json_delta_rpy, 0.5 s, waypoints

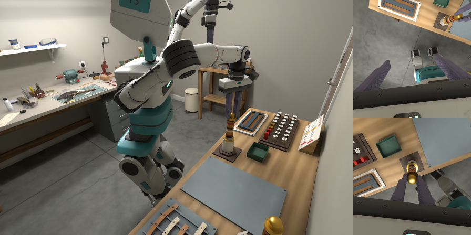R 456 -96 212, 0 0 -100, -84 -54 0, 27. L 336 160 439, 0 0 -100, 0 -100 0, 128. Base. Camera 389 -832 604, -22 85 -49, 97 22 -5

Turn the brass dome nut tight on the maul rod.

{"right": {"position": {"x": -0.1, "y": 0.1, "z": 0.8}, "rotation": {"roll": -0.3, "pitch": -0.4, "yaw": -44.8}, "grip": 0.00}, "left": {"position": {"x": 0.2, "y": -0.1, "z": 0.0}}, "base": {"forward": -0.1, "left": 0.0, "turn_left": 0.0}}
